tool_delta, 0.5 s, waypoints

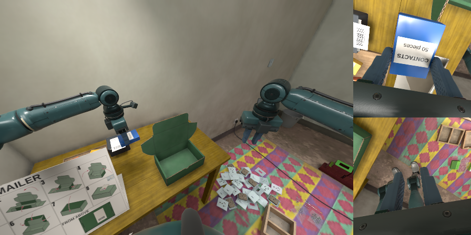R 291 347 330, 0 100 0, 98 0 -19, 26. L -237 387 388, 4 100 3, 56 0 -83, 59. Base. Camera 1421, 0 58 81, 100 0 0

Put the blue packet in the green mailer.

R500500501 L566617523499500501497 B500500500
